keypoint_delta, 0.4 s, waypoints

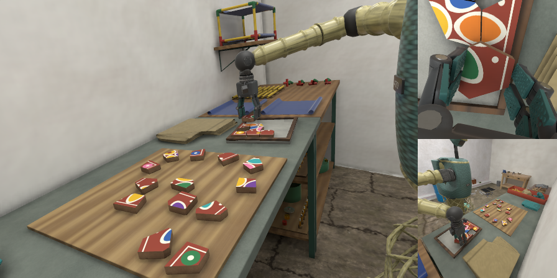R 146 280 1133, 0 100 0, -84 0 54, 62. Base. Camera 344, -4 31 95, 99 13 0

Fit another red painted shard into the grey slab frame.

R503501504490499506509499494 B500500500
